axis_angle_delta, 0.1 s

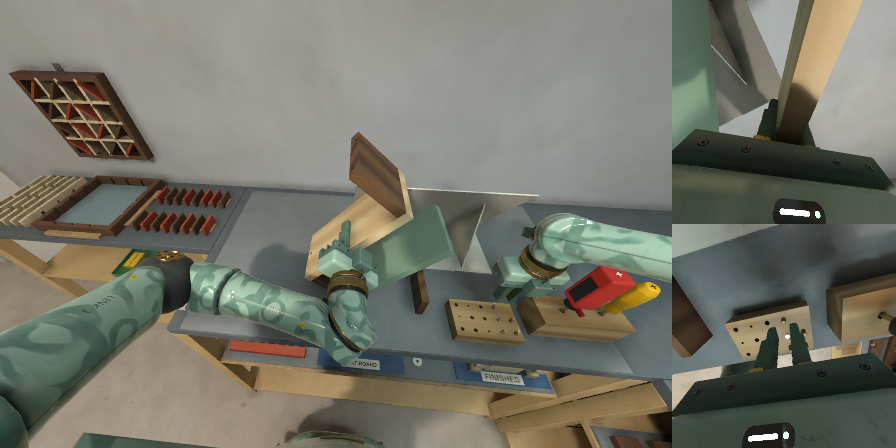R 435 -365 104, 0 0 -100, -1 -100 0, 17. L 480 3 249, 100 0 0, 0 75 66, 18. Base. Head 5 46. Camera 132 6 624, 70 6 -72, 8 -100 0

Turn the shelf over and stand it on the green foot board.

right position: -0.1 0.0 0.0
left position: 0.1 0.8 -0.1; rotation: 1.00 -0.05 0.00 11.1; gripper: 0.0
base: 0.0 0.0 0.0
